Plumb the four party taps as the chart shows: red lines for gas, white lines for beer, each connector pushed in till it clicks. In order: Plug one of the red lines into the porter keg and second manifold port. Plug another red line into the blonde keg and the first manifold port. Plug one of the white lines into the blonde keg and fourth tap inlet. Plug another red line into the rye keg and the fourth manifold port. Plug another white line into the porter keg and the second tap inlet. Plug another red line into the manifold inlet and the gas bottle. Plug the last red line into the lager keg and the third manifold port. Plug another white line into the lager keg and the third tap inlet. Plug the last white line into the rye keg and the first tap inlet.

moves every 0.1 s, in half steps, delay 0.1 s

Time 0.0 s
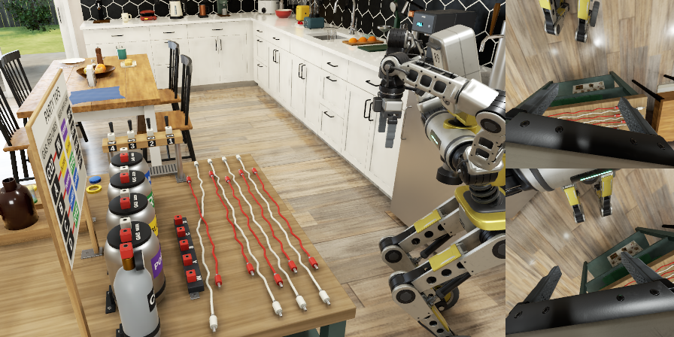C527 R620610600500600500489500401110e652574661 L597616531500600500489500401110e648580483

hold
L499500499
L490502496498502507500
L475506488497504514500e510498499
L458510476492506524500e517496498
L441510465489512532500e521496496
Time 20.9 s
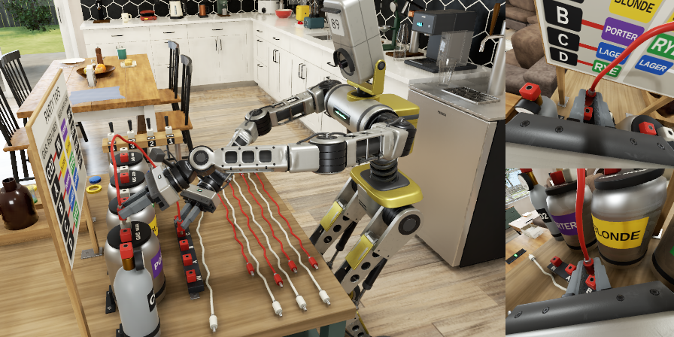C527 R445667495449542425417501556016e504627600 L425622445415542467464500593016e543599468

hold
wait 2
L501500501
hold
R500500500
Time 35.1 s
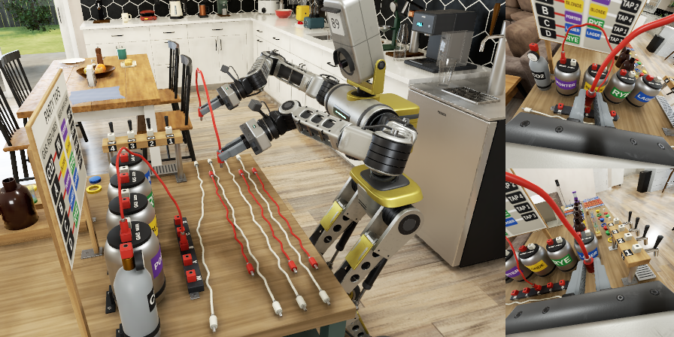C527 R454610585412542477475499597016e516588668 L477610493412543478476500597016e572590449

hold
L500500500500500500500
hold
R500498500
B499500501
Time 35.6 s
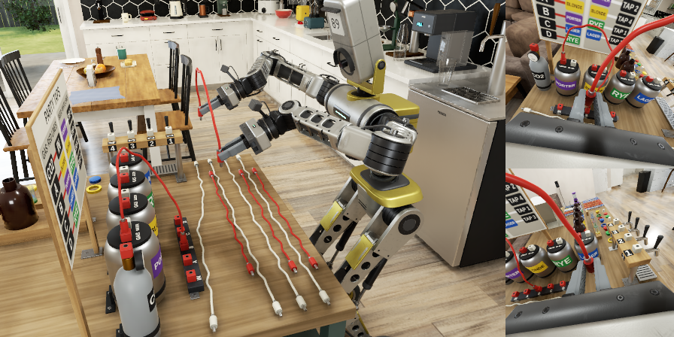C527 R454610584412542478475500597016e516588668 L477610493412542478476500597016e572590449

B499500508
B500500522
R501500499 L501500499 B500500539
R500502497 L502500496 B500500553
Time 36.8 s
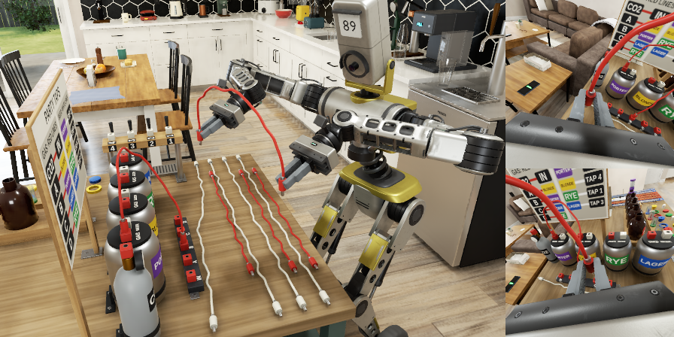C527 R461610528427542446440499580016e486588629 L518610452428542446440500580016e621590449

R498500504 L497500503
hold
hold
hold
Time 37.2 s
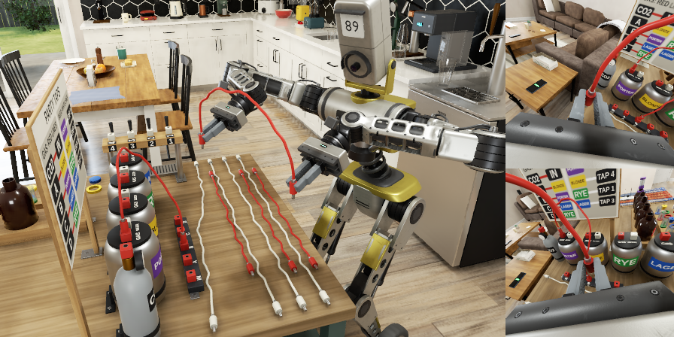C527 R462610524429542443437500578016e484588625 L521610450430542443437500578016e625589449

hold
hold
R492500494 L489506505500502500500
R483498485 L473514512500506500500
R470498474 L453526520500512500500
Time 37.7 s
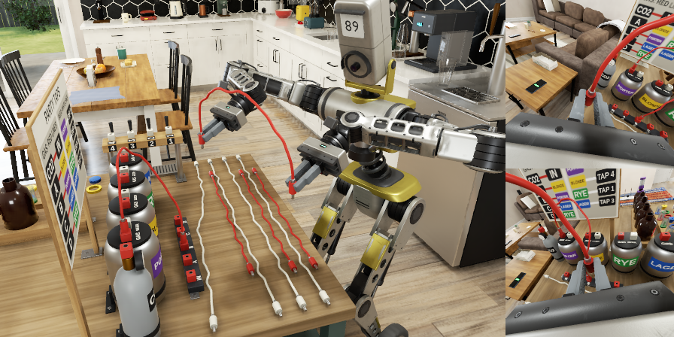C527 R462610523429542443437500578016e484588625 L521610450429542443438500578016e624590449

R460498466500502500500 L437536527500516500500
R453496459 L426544532500518500500
R447496456e495496460 L418546536500520500500e436514505
R445496453e497494459 L414548537500522500500e435514510
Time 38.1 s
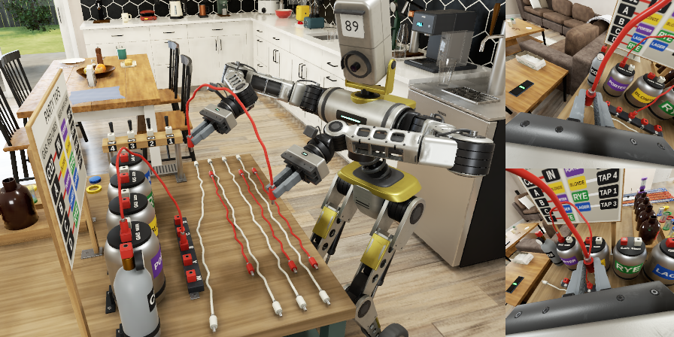C527 R454609517429543444438500578016e483589619 L508617456424543451446500584016e614592449

R445496453499502501500 L414546537500522503500e436520511
R446496455 L414548537500522503500e436524514
R446496455500502500500 L416548539500522500500
R446498455 L416548539500520500500
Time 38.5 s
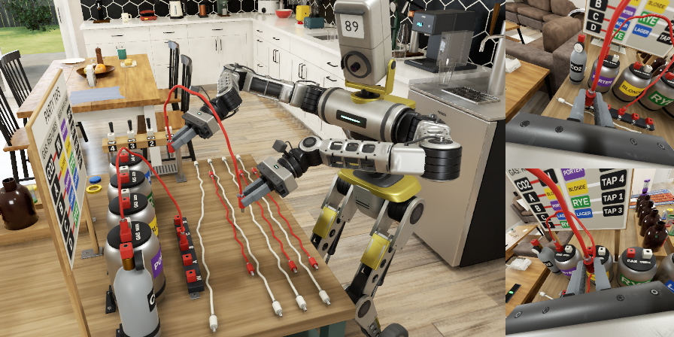C527 R442609507428542445439500579016e482588609 L490628464417542464460500592016e599596452

R446500455 L417548538500520500500
R444508456499502501500 L418550536500522500500
R447514459 L423554532499522501500e444528531
R450526462 L433566522500522503500
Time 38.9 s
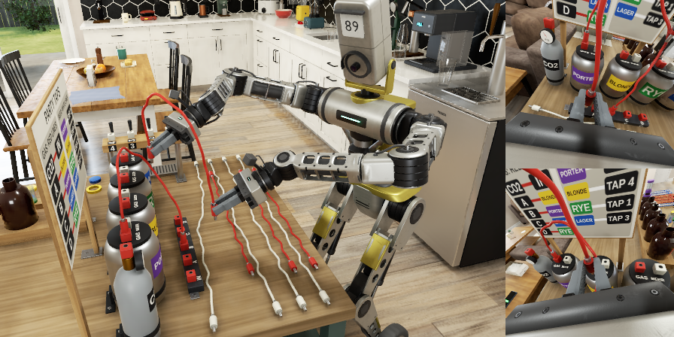C527 R430609497428542445440500580016e482590598 L472639472413543477474500597016e585603458

R450532465500502500500 L442574514501520501500
R451536466 L449580507500520500500
R457536469 L456578503500518500500
R465534475 L466566502500514500500
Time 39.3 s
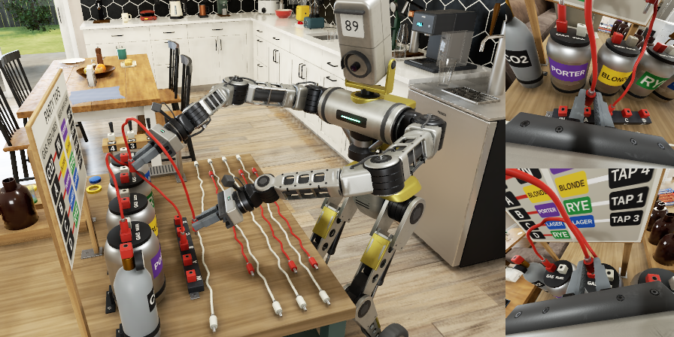C527 R419615489427543446441500581016e484594586 L458654476410543491490500599016e576612465

R475528480 L473552501500510500500
R483520485 L483534500500506500500
R492514491 L492520500
R496506496 L497508500
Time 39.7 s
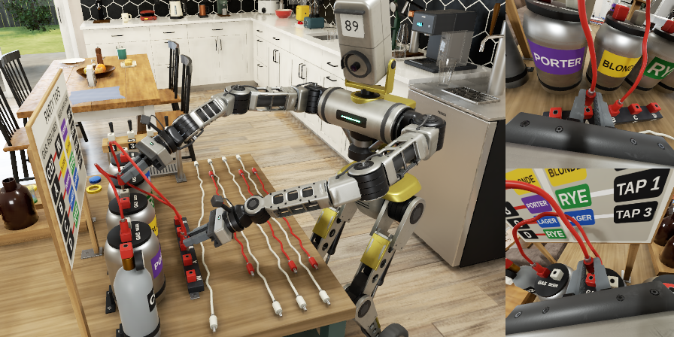C527 R413622485427543446441500581016e486599578 L452666476410543498498500600016e570618471

R499504499 L499504501
hold
hold
hold
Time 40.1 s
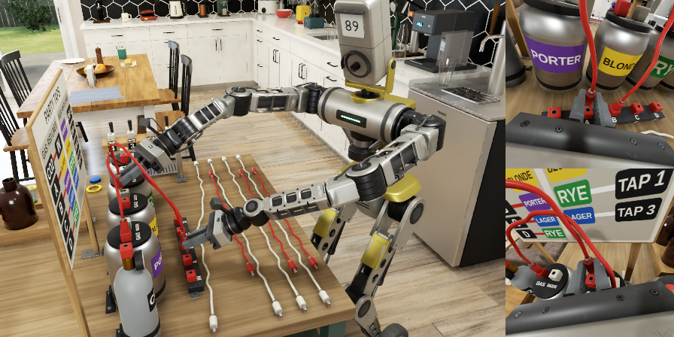C527 R412623484427542446441500581016e486600577 L452667476410543498498500600016e569619472

hold
hold
R500498500 L499498499
hold
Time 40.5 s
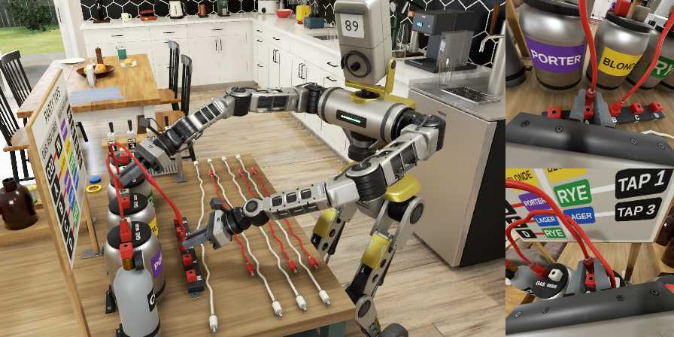C527 R412623484427542446441500581016e486600577 L452667477410543498498500600016e569619472

hold
hold
R500502497 L500504503499500501500
R502506496 L498506504
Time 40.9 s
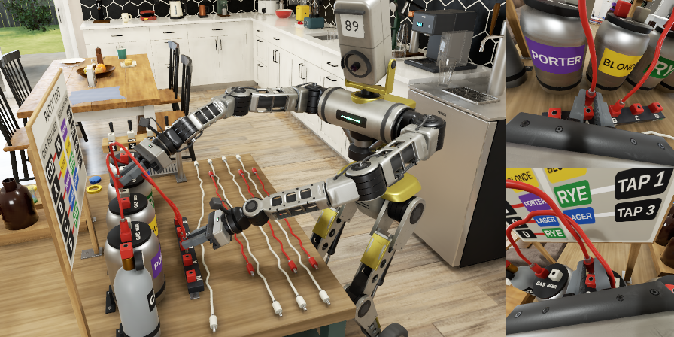C527 R412623484427542446441500581016e486600577 L452667476410543498498500600016e569619472

R506512494 L497512506500500503500
R506516494 L496514507
R506520494 L498520507500500503500e506536506
R503520497 L500520503e506536506
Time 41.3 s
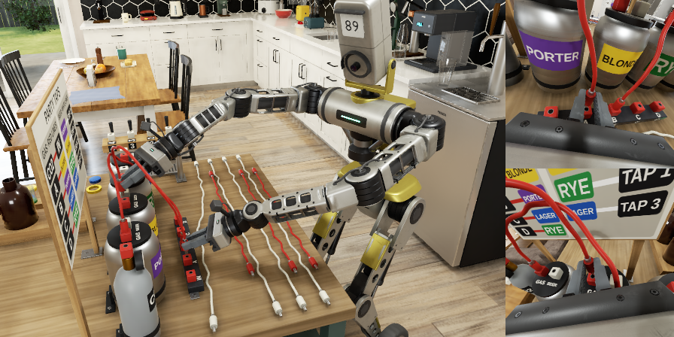C527 R413625483427542446441500581016e487601577 L451670478409541498498500600016e569623473

R501520499 L500522500499500501500e504528507
R500520500501502499500 L499518501e500520508
R500524500 L499526501500500497500e497516511
R499530499 L499534501
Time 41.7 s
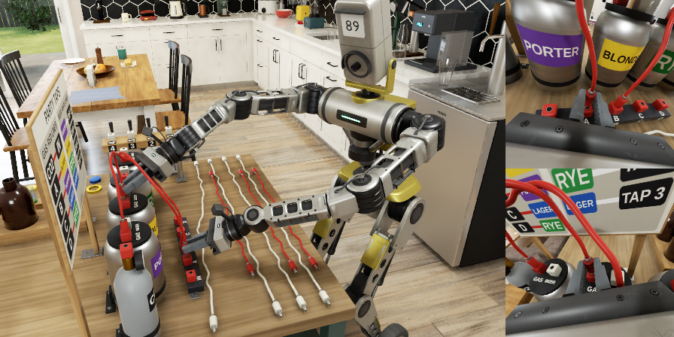C527 R414629483426542447441500581016e487603576 L451672478408539498498501600016e570629474

R497536497503500497500 L499544501
R497540497504498493500 L499554501502500493500
R497540497 L499560501
R497544497504500493500 L500564500502498487500
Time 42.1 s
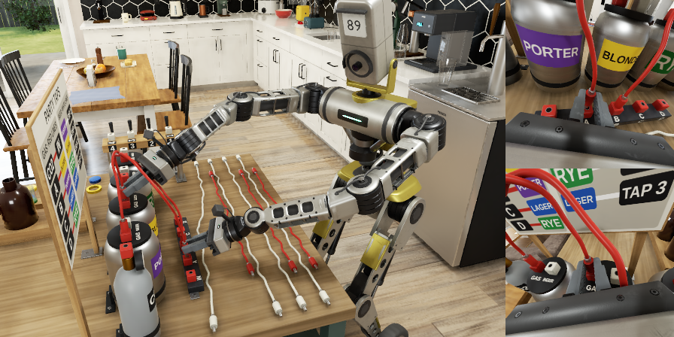C527 R414630483427541446441500581016e487604575 L451672478407538498499502600016e570631475

R497546497 L501566501
hold
L504546499
hold
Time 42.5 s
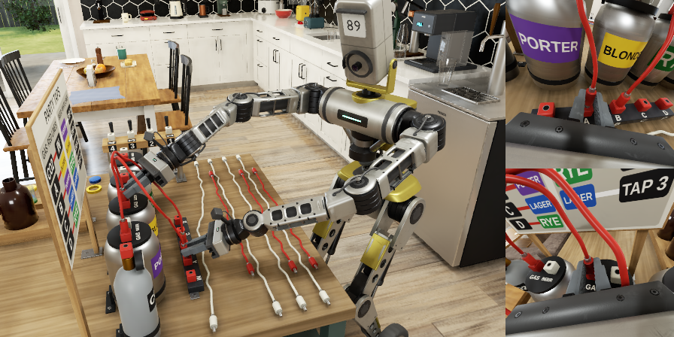C527 R414632483426541446441500581016e487605575 L450675478408538498498501600016e568632477

hold
hold
hold
L504548499
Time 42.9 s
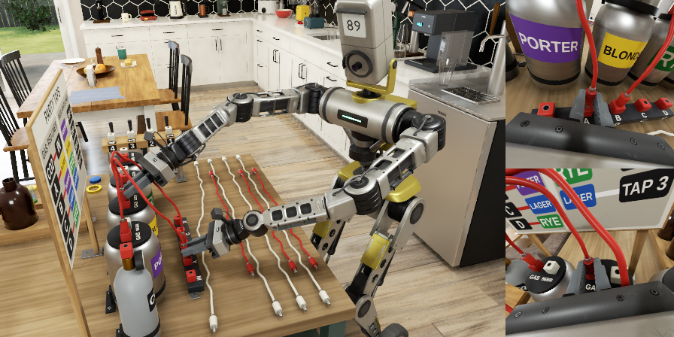C527 R414632483426541446441500581016e487605575 L450675478408538498498501600016e568632477

L504550499500500486500
L503552497502500484500
L503554497502498484500
hold
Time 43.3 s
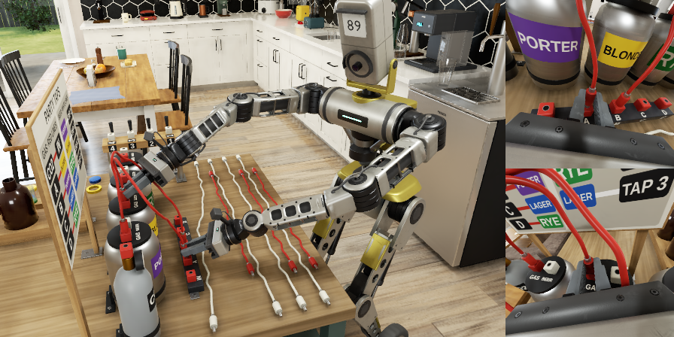C527 R414632483426541446441500581016e487605575 L450675478408539499499500600016e568630477

hold
L504556499
L504556499500498486500
hold
hold
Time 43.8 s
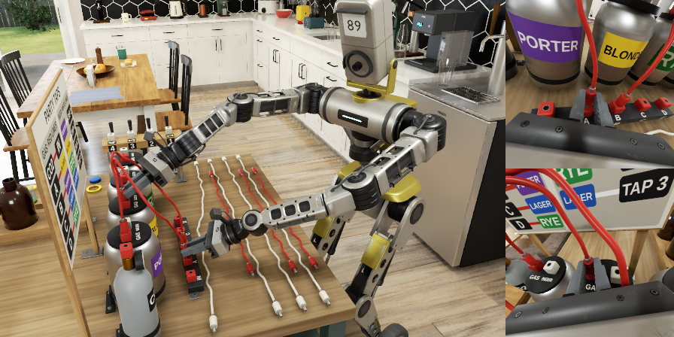C527 R414632483426541446441500581016e487605575 L450675478408540499499500600016e567630477

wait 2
L504558499
L504560499
L504562499498498486500
hold
L504564499
hold
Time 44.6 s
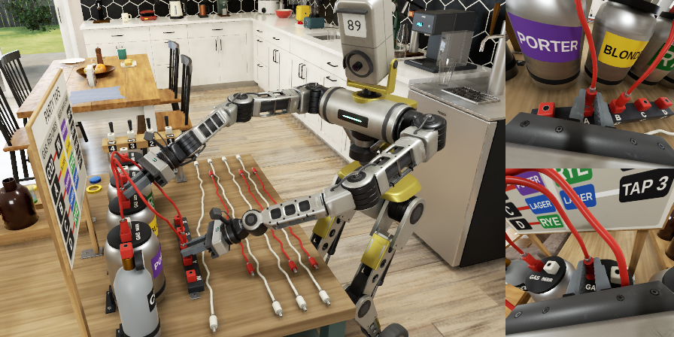C527 R414632483426541446441500581016e487605575 L450675478408540499499501600016e567629478

L504566499
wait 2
R497532497e501496499
R497526497504500496500
R499516499503500497500
R499508499501500499500
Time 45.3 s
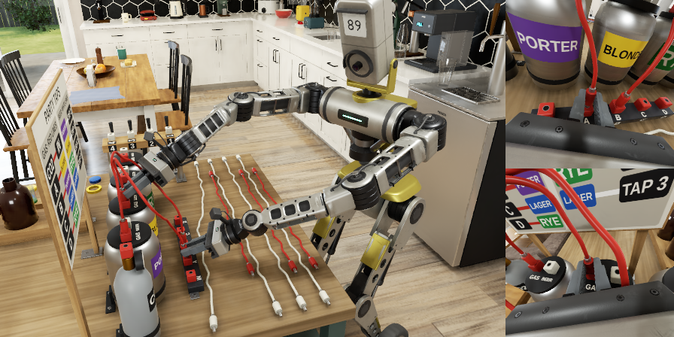C527 R414632483426541446441500581016e487604575 L450675478408540499499501600016e567629478

R499502499 L504564499
R499500499500500497514
hold
R499500499
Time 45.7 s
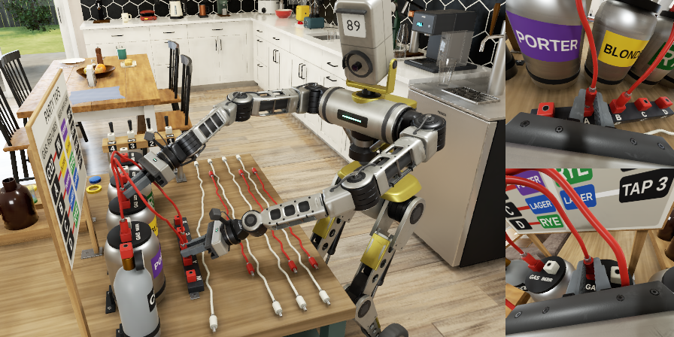C527 R414631483426541446441500581022e487604576 L450676478408540499499500600016e567629477

hold
hold
hold
hold
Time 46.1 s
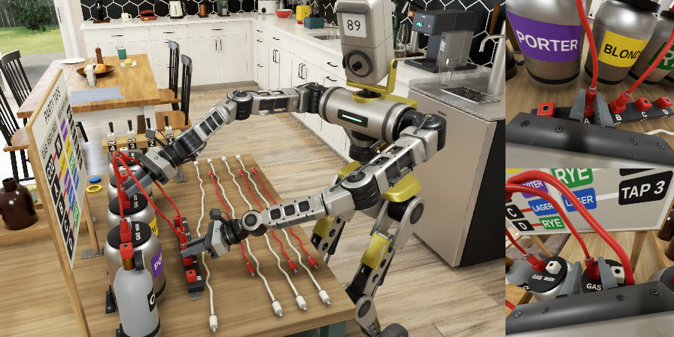C527 R415630483426541446441500581030e486603577 L450676478408540499499501600016e567629478

hold
R489514494
R487516493
R487518493
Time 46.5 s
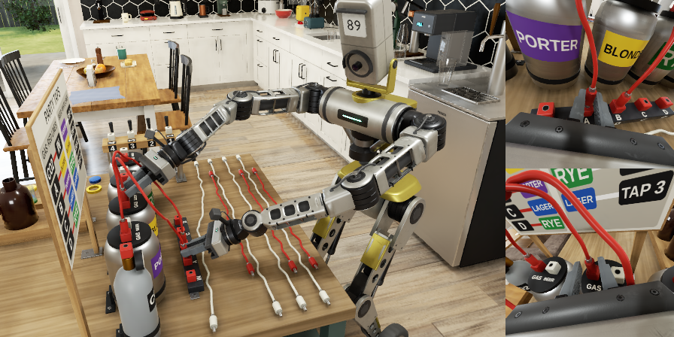C527 R414631483426541446441500581030e487603576 L450676478408540499499501600016e567629478

R489516494500500500500
hold
hold
hold
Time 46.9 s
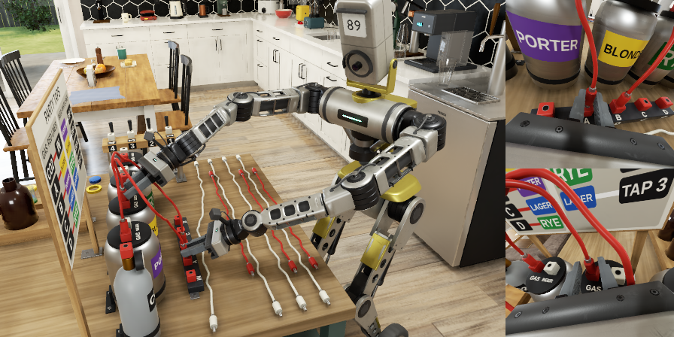C527 R414631483426540446441500581030e487604575 L450676478408540499499501600016e567629478

L504556499
L504548499
L504534499
L504516499
L504498499
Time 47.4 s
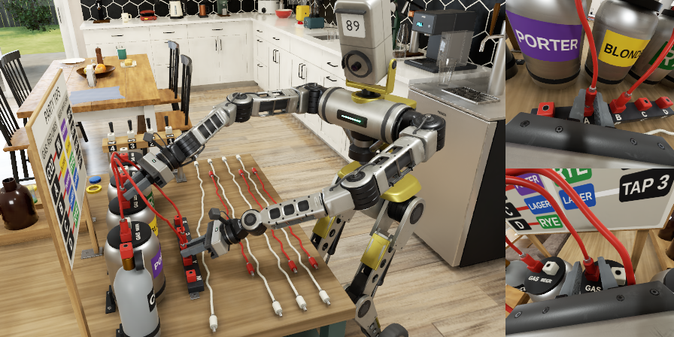C527 R413632482426541446441500581030e487604575 L450676478409542499499501600016e567628477

L504478499
R500500500 L504462499
L504446496500500503500
L503440492500502511500
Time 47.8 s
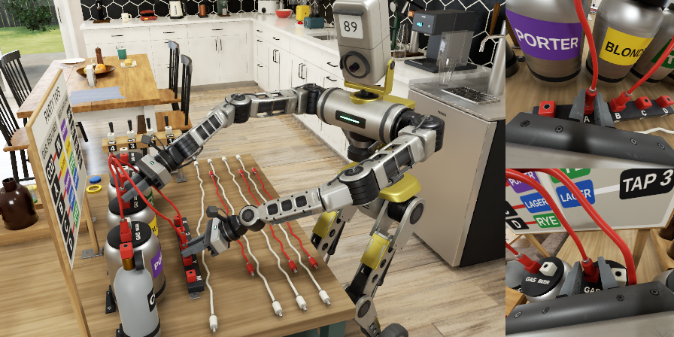C527 R412633482426541447441500581030e487604575 L450674478411546498498501600016e567624476

L506478492500502508500
L499496493
L500498497500500503500
L501498499500500503500
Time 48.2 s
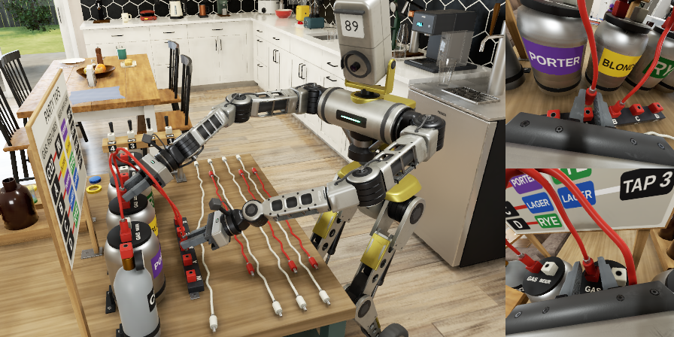C527 R413633482426541446441500581030e487604575 L451667476409541499499500600016e570622472

hold
hold
hold
hold
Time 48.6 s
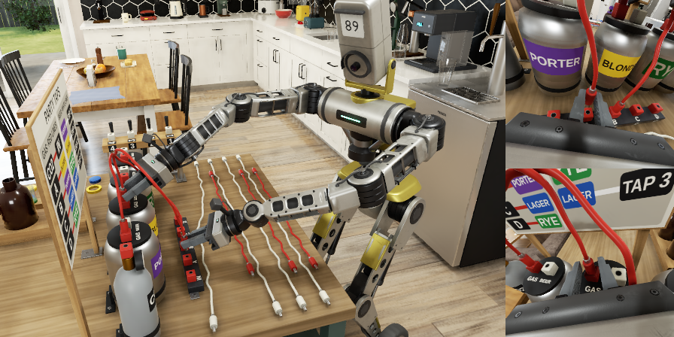C527 R413633482426541446441500581030e487604575 L451667476408540499499500600016e570624472

hold
hold
hold
hold
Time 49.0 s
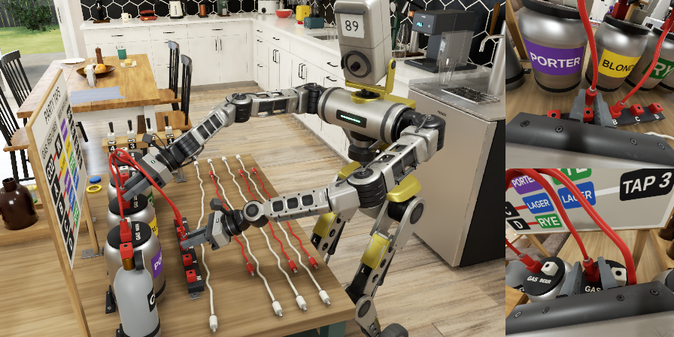C527 R413633482426541446441500581030e487604575 L451667476408540499499500600016e570624472

hold
L500504503
L500508503500500503500
L500514506498500504500
L500520506498500504500
L500522506500500506500
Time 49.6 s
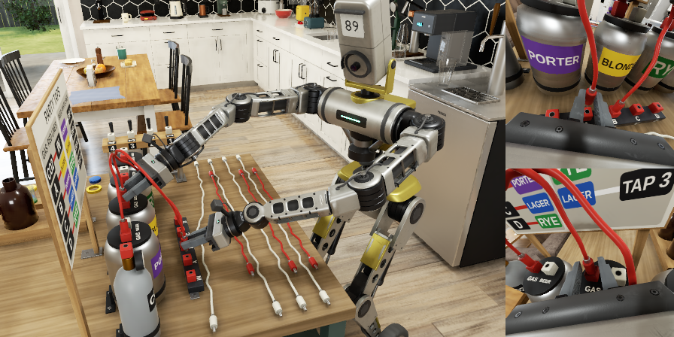C527 R413633482426541446441500581030e487604575 L451669477408539499499501600016e571627472

L500524506
L501524504
L500522503
L500524500e498522513
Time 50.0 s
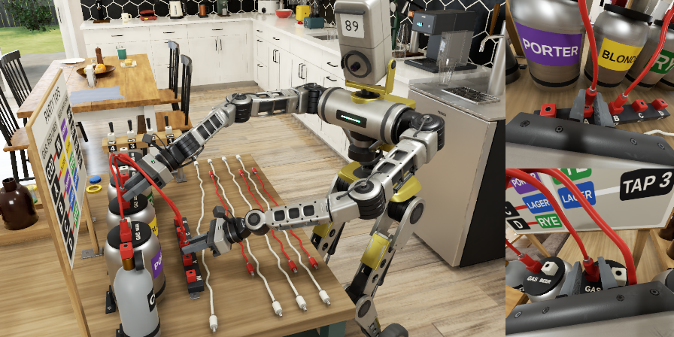C527 R413633482426541446441500581030e487604575 L451673478407537499499501600016e571633474

L500526500e498518513
L500534500500500497500e494514514
L500534500500500494500e493510513
L499538499
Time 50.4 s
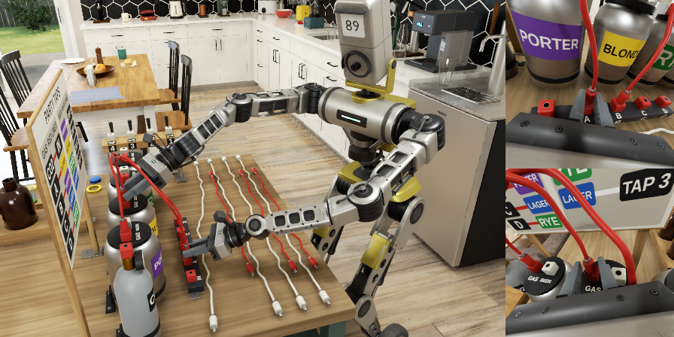C527 R413632482426541446441500581030e487604575 L451676478406535499500501600016e571637477

L499542499
L500536500
L500538500499498493500
hold
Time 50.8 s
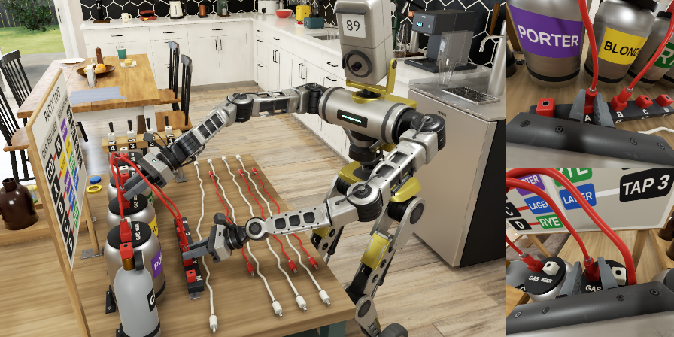C527 R413632482426540446441500581030e487604575 L451678478406535500500500600016e571638478

hold
L500528500500500494500
L500516500500500497500
L500508500499500499500
